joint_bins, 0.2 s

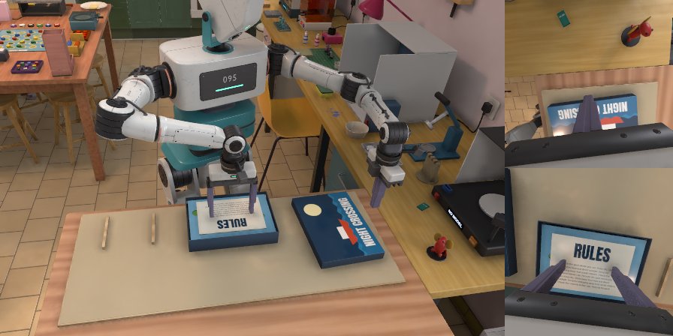R joints 104 34 -111 111 -84 74 94, 409 -129 76, 0 0 -100, -34 -94 0, 110. L joints 86 29 -81 56 81 -94 -80, 610 267 101, 1 4 -100, 96 -28 0, 0. Torso joints 352. Base. Camera 1194 -565 931, -67 43 -61, 51 86 5

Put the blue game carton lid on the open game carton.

128 109 133 110 130 132 128 146 128 128 128 128 128 128 128 0 128 128 128 128
